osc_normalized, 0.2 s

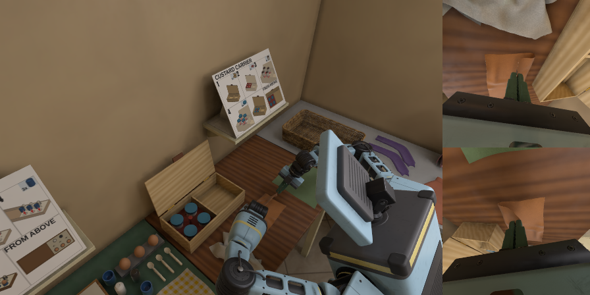R 526 -138 86, 27 41 -87, -95 -1 -30, 2. L 523 110 87, 30 -27 -92, 95 1 31, 2. Base. Camera 132 733 1141, 51 -57 -65, -74 -67 0

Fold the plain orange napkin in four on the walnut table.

[-0.060, -0.002, -0.065, 0.006, -0.078, 0.001, 1.00, -0.063, -0.011, -0.069, -0.009, -0.071, -0.015, 1.00, 0.000, 0.000, 0.000]
